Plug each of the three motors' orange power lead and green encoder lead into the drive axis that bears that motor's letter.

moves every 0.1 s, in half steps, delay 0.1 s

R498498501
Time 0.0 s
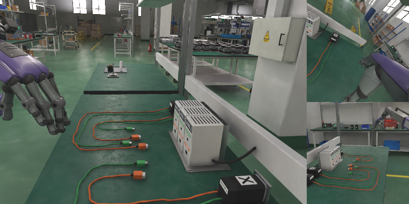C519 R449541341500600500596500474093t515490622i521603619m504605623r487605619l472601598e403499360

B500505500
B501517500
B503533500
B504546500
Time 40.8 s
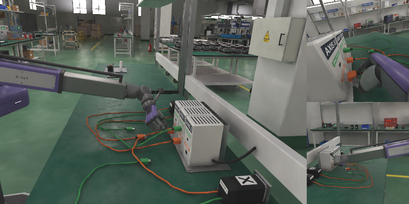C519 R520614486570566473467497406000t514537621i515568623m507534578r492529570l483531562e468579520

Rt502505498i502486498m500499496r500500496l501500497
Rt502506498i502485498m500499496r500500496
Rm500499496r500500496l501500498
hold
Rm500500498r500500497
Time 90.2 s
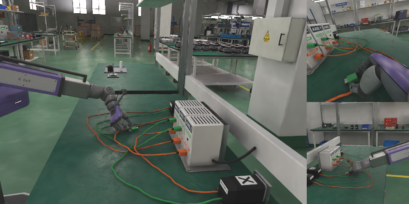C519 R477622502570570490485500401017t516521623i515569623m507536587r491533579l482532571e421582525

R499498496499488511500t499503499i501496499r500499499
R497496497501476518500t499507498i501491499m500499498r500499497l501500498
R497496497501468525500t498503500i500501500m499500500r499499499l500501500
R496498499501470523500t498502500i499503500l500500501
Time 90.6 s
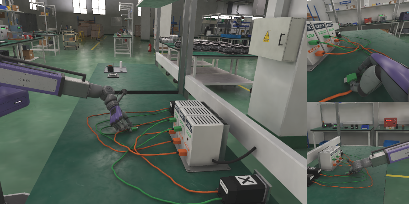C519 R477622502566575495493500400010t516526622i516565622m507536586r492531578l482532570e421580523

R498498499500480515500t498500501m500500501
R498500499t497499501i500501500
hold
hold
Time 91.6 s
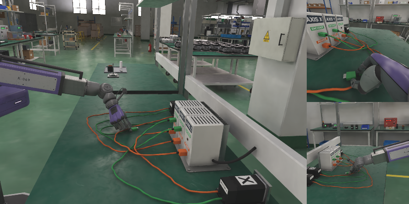C519 R476622502557582505508500400004t517532622i515566623m506536587r491531578l481532571e420577519

Rt498504500i501495499
Rt498503499i500497500l501500500
Rt499507497i501493499m500499497r500500497l501500498
Rt499510496i501489498m500498496r501499496l502499496
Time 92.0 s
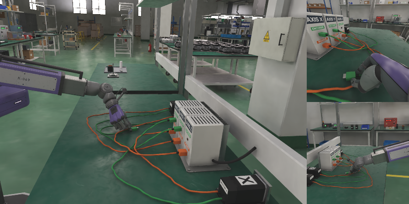C519 R476622503557582505508500400002t517533623i516564622m506536587r491531578l481532570e419577519

R499498498500502500500t499511496m500498496r501499496
R499482498500508500500t499511496i501489497m500498496r500499496l502500496
R500462500500518500500t499510497i501491498m500498496r500499496l502500496
R499436498499528498500t499507498i501494499m500499496r500499496
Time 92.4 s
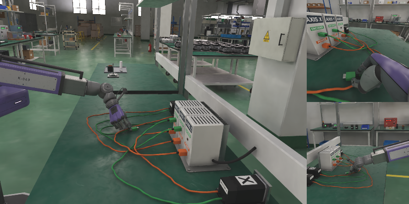C519 R477620502557582503505500400000t516534622i516562622m506534582r492530574l483531565e421574520

R502422493501536498500t500506498i501495499m500499496r500499496l501500497
R509424481501540498500r500499496l500500498
R517438466501542498500t500507498i501493499m500500497r500500497
R527456444501542498500t500508497i501492498r500500497
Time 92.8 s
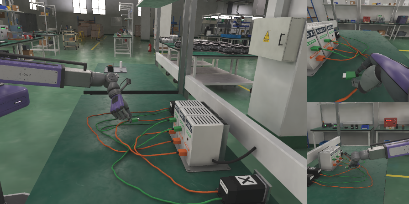C519 R477608501558581492484501401000t516534622i516562622m506532577r492529570l484531562e427565523

R533470429501540498500t500509497i501491498m500500497r500500497l500500499
R538480419501540498500t500511497i501490498m500500497r500500496l501500498
R537486417501540498500t501511496i502489497m500500496r500500496l501500497
R539488415501542498500r500500496
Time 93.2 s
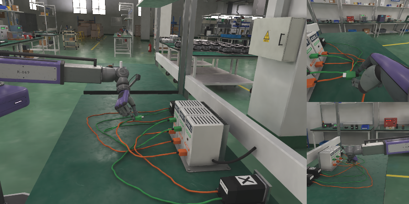C519 R484601485553581475454503411000t515534622i516562622m506533574r492529567l483531559e446559516

R538488413501540498500t500509497i501491498m500500497l500500499
R542490406499530498500t500506499i501494499m500500499l500500501
R544492399500518500500t500507498i501493499m500500501r499501499l500500502
R544494392t500508497i501491498
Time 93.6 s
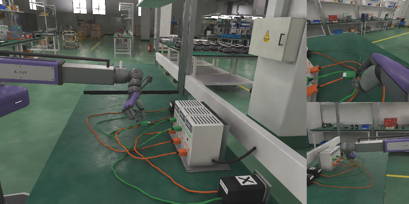C519 R492599470548580464436504424000t515535622i516563622m507533571r492529565l483531557e459558506

R544496392t501508497i501492498m500500502r499501500l501500502
R546496392t500509497i501491498r500500499
R548498397499498498500t501510497i502490498m500500499r500500498l501500500
R543498422498488501500t501511497i502489498
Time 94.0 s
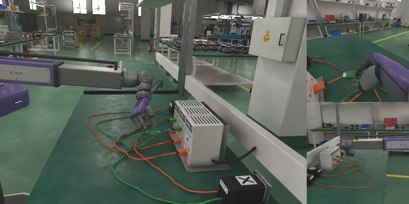C519 R503599446546581463433504426000t515535622i516563622m507533573r492529566l483531559e472557484

R535498452499476504500t501511496i502488497m500500498r500500497l501500499
R527496477500468506500
R520496490500462506500m500500498
R516496497500460508500
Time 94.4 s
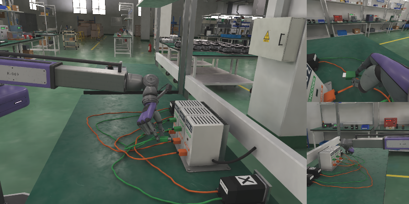C519 R510599437548582469443502418000t516535622i516562622m507533571r492529564l483531557e474557478

R517498501500460508500t500511497i501489498
R517498501502464506500t500509497i501490498
R518498499501470504500t500508497i501491498m500500501r499500499
R521498500501482502500t500510497i501491498l500500501
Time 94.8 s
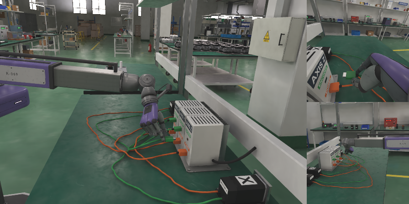C519 R514599438550585482466500406000t516535622i516562622m507533570r492529564l483531557e470557475

R526498503t500509497i501492498
R530500503500498500500t500507498i501495499m500500503r500501501l501500503
R528500502m500500504r500501502l501500504
R519500500m500500505r500500503l501500505
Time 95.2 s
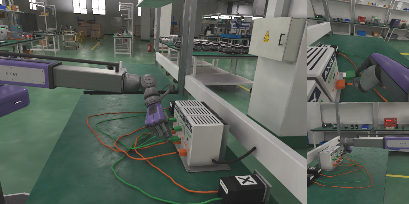C519 R519599439550586486474500403000t515534622i516562622m507533572r492529565l482531557e473557474

hold
hold
Rt500506498m500501502r499500500l501501502
hold
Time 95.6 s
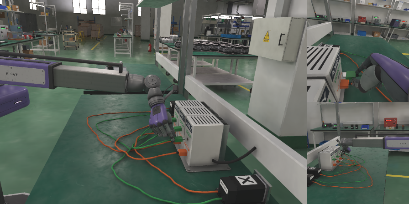C519 R522600439550586486474500403000t516534622i516563622m507533577r492529569l483531562e476557474

hold
R504498499509498501500
R508498498517496501500
R510498497515496502500
R506496500
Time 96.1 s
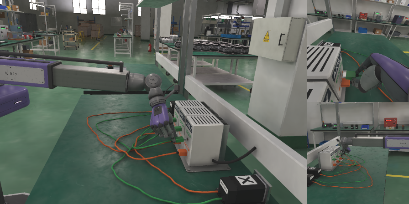C519 R523600439549587493476506403000t516534622i516563622m507534578r492529570l483531562e477556472

R507496502
R506496500500502500500
R508496500500506500500
R509496501499508502500
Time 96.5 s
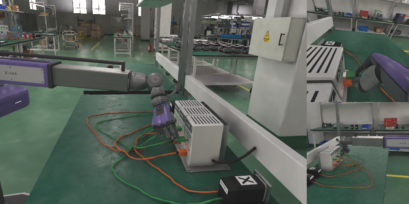C519 R525600439549587494474507404000t515535622i516563622m507534578r492529570l483531562e479555471

R509494503499508504500r500500499
R511494503500504506500t501507498i501491498m500500499
R511496503t502507498i502489498m500499498r500500497l501500500
R511498503t502507498i502487498m500499496r500500496l501500498
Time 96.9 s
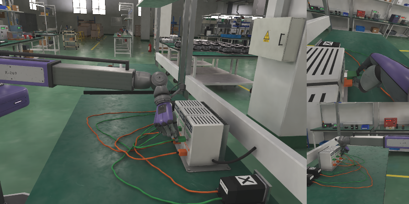C519 R526599440545589492470506405000t513538621i515566623m507534577r492530570l483531562e483554472

Rt503507498i502485497m500499496l501500497
Ri502484497m500499496r500500496l501500497
Rm500500496r500500496
hold
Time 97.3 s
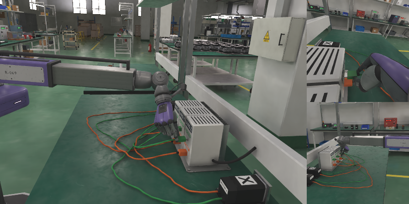C519 R526599440545589491470506405000t513538621i515566623m507533572r492529565l483531558e484554472

Rt503507497l501500499
R506502500
R499502498501494496500
R493502496500492494500
R488502495500490492500
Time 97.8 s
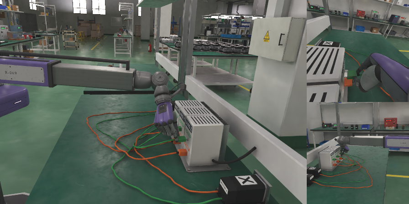C519 R526599440545589492471506405000t514538621i515565623m507533571r492529564l483531557e483554472

R484500496500492494500
R482498497t501510497i502490498m500500499r499500498
R487498498t501507498i501494499m500500501r499500499l500500501
R491498499t501506498i501495499m500500503r499500501l501500503
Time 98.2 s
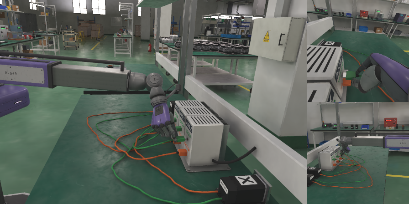C519 R524600439549587494476508403000t515534622i516561622m507533570r492529564l483531557e477555471

Rm500500505r500500503l501500505
Rt500507498m500500505r500500503
Rr500500502l501501504
hold
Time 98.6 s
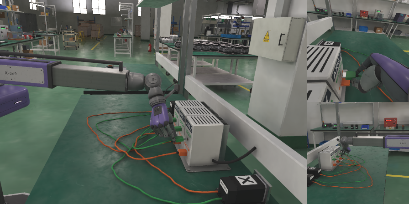C519 R523600439549587494476508403000t515534622i516561622m507533575r492529568l483530560e476555471

hold
R499500496
R501500496m500501501r499500500
R505500496
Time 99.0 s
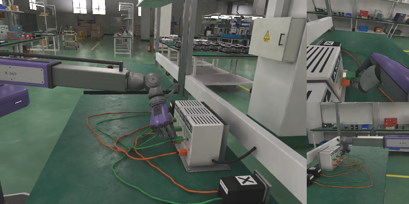C519 R523600439549587494476508403000t515534622i516561622m507533577r492529569l483531562e477555471

R506498498
R506498498
R506496500500502500500
R508496500499506502500
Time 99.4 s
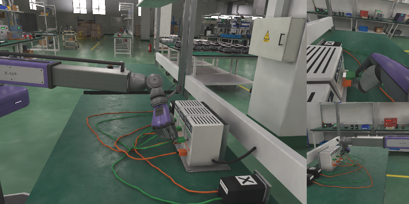C519 R525600439549587494475508403000t515534622i516561622m507534577r491529570l483531562e479555471

R509494501500510506500
R509492503500510508500
R512492505500506508500t502508498i501494499r500500499
R509496503500504506500t502508497i501492498m500499499r500500498l501500500
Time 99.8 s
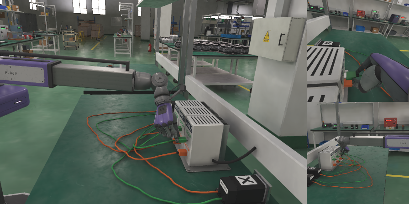C519 R526600439545589491470506405000t514535622i516562622m507534577r491529570l483531562e483554472

R507498502t502509497i501490498m500499497r500500497l501500499
Rt503509497i502488497m500499496r500499496l501500498
R504498501500498500500t503509497i502487497m500499496r500499496l501500497
Rt503510497i502486497m500500496r500500496
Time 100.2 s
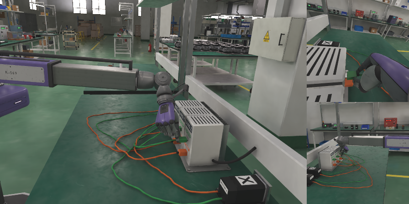C519 R527599440543590491468505405000t513537621i515565623m507533574r492529567l483531559e486554473

Rr500500496l501500498
Rt503509497m500500498
R507500502500498500500
R512500507500494500500
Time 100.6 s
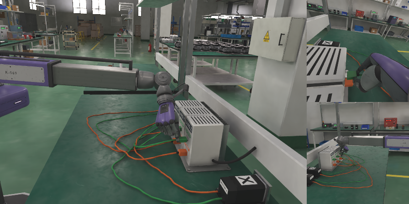C519 R527599440542590491468505405000t513537621i515564623m507533571r492529565l483531557e486554473

R517500509499492498500
R520500511
R518500511
R519502513
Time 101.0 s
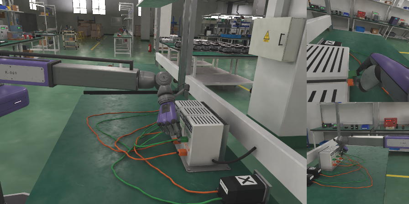C519 R528599440543590491471504405000t514539621i515567623m507533571r492529565l483531557e487554473

R521502513m500500499r500500498
R520502511
hold
R519504509
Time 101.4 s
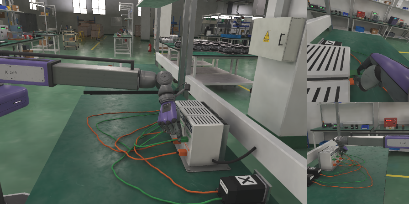C519 R529599441542590491470504405000t514543620i514571623m507533570r492528564l483531557e488554474

R515502508
R509500508
R503500503
R500502494
R495502491502496499500
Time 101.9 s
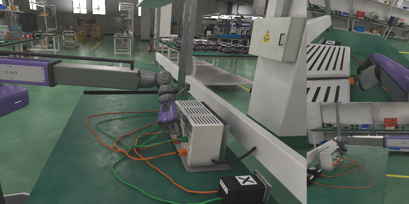C519 R529599441543590491470504405000t515543619i514571623m507533570r492528564l483531557e487553474

R493502490
R491500492
R492500494
R493500496
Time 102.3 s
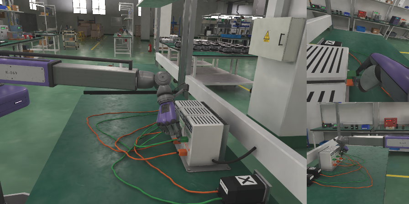C519 R528599440543590492472505404000t516537621i515564622m507533570r492528564l483531557e486553472

R493500496
hold
hold
hold
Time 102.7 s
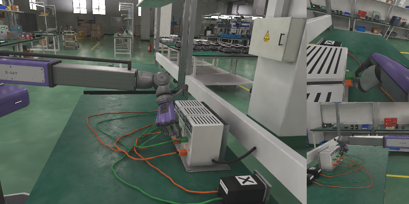C519 R527599439543590492472505404000t516535622i516561622m507533570r492528564l483531557e485553472

Rt500510497i501491498m500500501r499501500l500500501
Rt499504498i500497499m500501507r499500503l500501504
Rt499496500i499504501m500502509r499502510l500501508
Rt499494500i499507501m499502513r500501508l500500508
Rt499494500i499507501m499503511r500501505l500500506
Rr500501503
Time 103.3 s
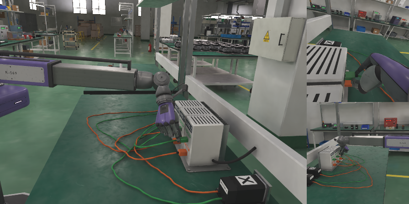C519 R527599439543590492472505404003t516531622i516564622m507534579r492530572l482531564e485553472

Ri500501500r500501503l500501502
Rr500501503l500501502
R491488499t500498500i500502500r500501503l500501505
R479474500t500495500i500506500
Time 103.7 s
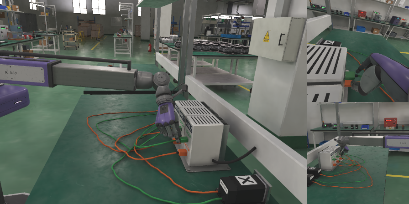C519 R527599439543590492472505404009t515527622i515567623m506536587r492531576l482532567e485553472

R459460508t500491500i500509500
R436450524t500492500i500508500
R420450539
R413462552
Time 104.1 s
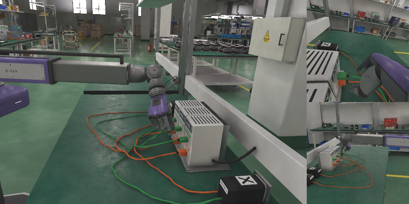C519 R516591443543590492472505404023t515519622i515577623m506537587r492532578l482532571e473546475

R412470560
R413476564
R413476564
R413478564
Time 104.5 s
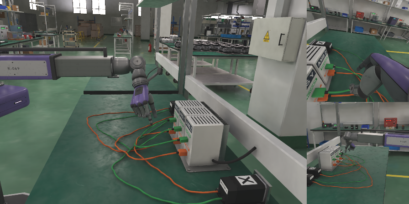C519 R498586456543590492472505404024t515518622i515577623m506537587r492532578l482532571e456542486

R425480554
R440484542
R461488529
R479494515
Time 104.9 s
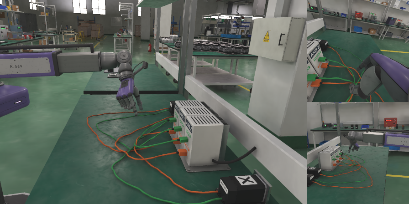C519 R487583464543590492472505404024t515518622i515577623m506537587r492532578l482532571e445540492

hold
R498498499
hold
hold
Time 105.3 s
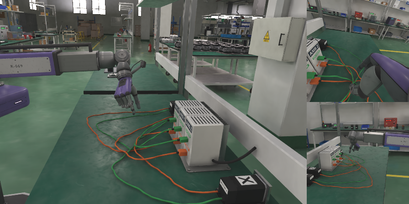C519 R485582466543590492472505404024t515518622i515577623m506537587r492532578l482532571e443539494

hold
hold
hold
hold
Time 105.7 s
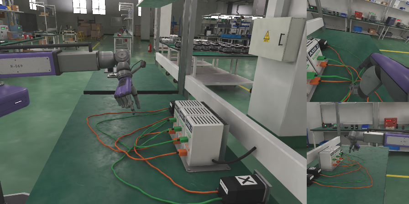C519 R485582466543590492472505404024t515518622i515577623m506537587r492532578l482532571e443539494

hold
hold
hold
hold
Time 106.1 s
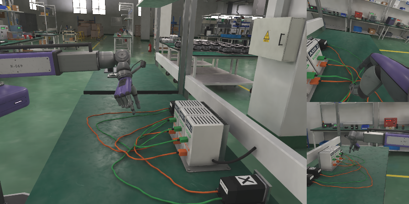C519 R485582466543590492472505404024t515518622i515577623m506537587r492532578l482532571e443539494

done
